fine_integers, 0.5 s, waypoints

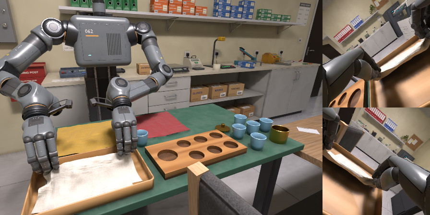R 677 -242 76, 35 7 -94, 94 5 35, 0, tips 17 42 122, 24 56 124, 6 55 123, -13 53 121. L 677 -59 72, 35 -6 -94, -94 5 -35, 0, tips 16 -40 124, 24 -53 126, 6 -52 125, -13 -48 121. Base. Camera 1167 -159 381, -86 39 -34, 42 91 1
67692,-24157,7622,19917,21128,4361,0,1685,4231,12159,2431,5581,12356,560,5496,12334,-1307,5262,12086,67677,-5896,7232,-19830,21129,-4251,0,1594,-3962,12448,2396,-5282,12563,560,-5208,12472,-1263,-4776,12095,0,0,0

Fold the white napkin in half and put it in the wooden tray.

64831,-24170,4748,19935,21145,4349,29,1806,4946,11893,2431,5084,12174,560,5359,12270,-1324,5251,12084,64941,-5891,4309,-19838,21135,-4232,0,1875,-5714,11797,2300,-4226,12176,560,-4789,12293,-1271,-4771,12096,-3,0,-3
